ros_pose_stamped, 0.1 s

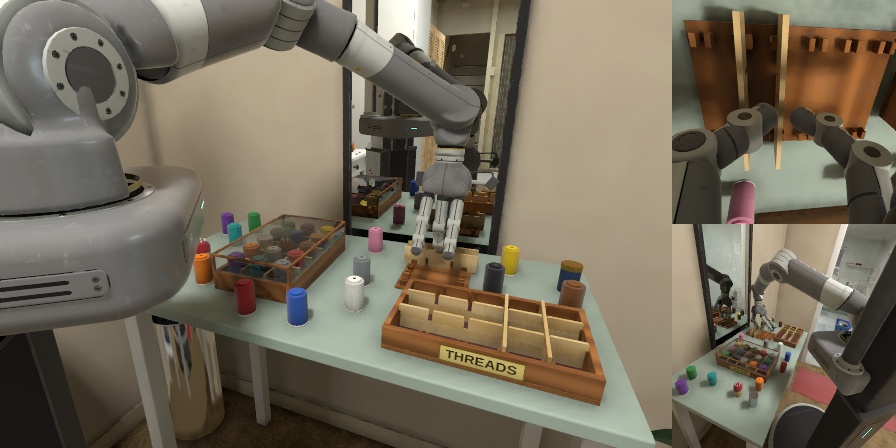R 631 304 68, -7 -9 -99, -60 -79 11, 10, tips 0 -18 176, 30 122 159, 0 15 177, -30 122 159. Base. Camera 222 -392 375, 23 92 -32, 97 -24 -1
pose: {position: {x: 0.6310, y: 0.3040, z: 0.0680}, orientation: {x: 0.946, y: -0.318, z: -0.020, w: 0.053}}
gripper: {position: 0.0102}
thumb: {thumb_x: 0.0000, thumb_y: -0.0180, thumb_z: 0.1758}
index: {index_x: 0.0303, index_y: 0.1224, index_z: 0.1591}
middle: {middle_x: 0.0000, middle_y: 0.0155, middle_z: 0.1774}
ring: {ring_x: -0.0303, ring_y: 0.1222, ring_z: 0.1592}
base: {forward: 0.0000, left: 0.0000, turn_left: 0.000}

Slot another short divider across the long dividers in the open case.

pose: {position: {x: 0.6302, y: 0.3042, z: 0.0538}, orientation: {x: 0.946, y: -0.318, z: -0.016, w: 0.052}}
gripper: {position: 0.0067}
thumb: {thumb_x: 0.0000, thumb_y: -0.0141, thumb_z: 0.1758}
index: {index_x: 0.0303, index_y: 0.1244, index_z: 0.1571}
middle: {middle_x: 0.0000, middle_y: 0.0125, middle_z: 0.1784}
ring: {ring_x: -0.0303, ring_y: 0.1252, ring_z: 0.1573}
